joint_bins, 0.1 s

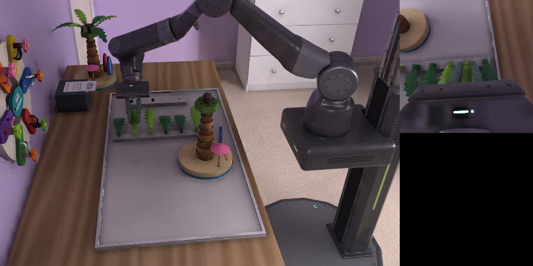R joints 18 67 47 39 83 61, 683 -106 71, 0 65 -76, 100 0 0, 20. Torso joints 436. Base. Camera 625 1091 838, -11 -81 -57, -99 12 2

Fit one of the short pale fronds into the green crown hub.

126 130 129 129 125 128 47 128 128 128 128
